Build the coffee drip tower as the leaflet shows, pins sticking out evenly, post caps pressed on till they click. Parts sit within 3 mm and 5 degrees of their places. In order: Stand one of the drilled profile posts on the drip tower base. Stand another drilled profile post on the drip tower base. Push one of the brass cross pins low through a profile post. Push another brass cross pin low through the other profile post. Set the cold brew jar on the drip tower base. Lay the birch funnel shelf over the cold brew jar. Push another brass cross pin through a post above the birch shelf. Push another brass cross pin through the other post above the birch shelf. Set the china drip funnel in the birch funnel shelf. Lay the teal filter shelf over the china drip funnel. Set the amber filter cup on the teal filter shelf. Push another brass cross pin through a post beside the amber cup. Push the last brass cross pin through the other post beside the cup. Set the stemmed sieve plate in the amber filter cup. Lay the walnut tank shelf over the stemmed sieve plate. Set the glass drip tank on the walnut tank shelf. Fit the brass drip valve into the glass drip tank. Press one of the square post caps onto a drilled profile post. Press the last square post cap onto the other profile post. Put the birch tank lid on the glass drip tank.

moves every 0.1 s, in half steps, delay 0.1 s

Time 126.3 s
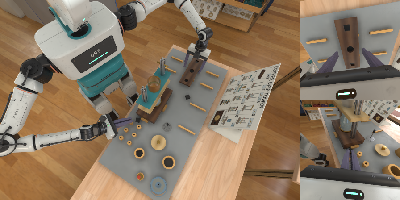C566 R462723318570560540549501413007e349650273 L563727408492599485587500451098e524637474

R508458497493502493500
R514460496488506488500
R514462500485508480500
R514462500482508476500
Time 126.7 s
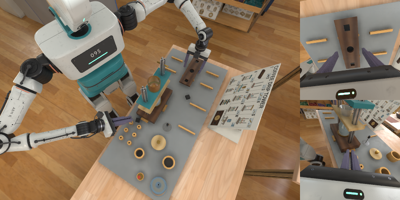C566 R464714317576556532546489412007e346649274 L563727408492599485587500451098e524637474

R514460496482508472500
R512460496479508467500
R510458499479508465500
R508456501478508463500
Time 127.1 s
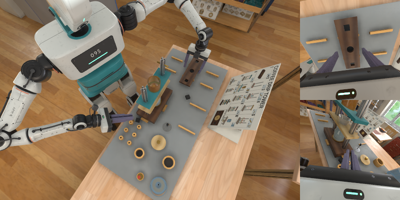C566 R467705317589541520536466413007e337660282 L563727408492599485587500451098e524637474

R506458501478508463500
R505458503480506462500
R503458508480506462500
R501458510480506462500
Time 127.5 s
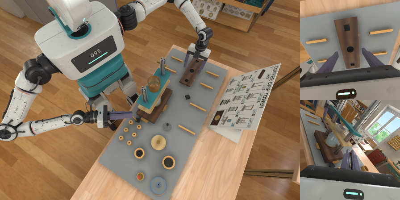C566 R468695318598517511519445419007e329675296 L563727408492599485587500451098e524637474

R500452512480506459500
R500446514479506455500
R497444519479506453500
R496440525479504453500
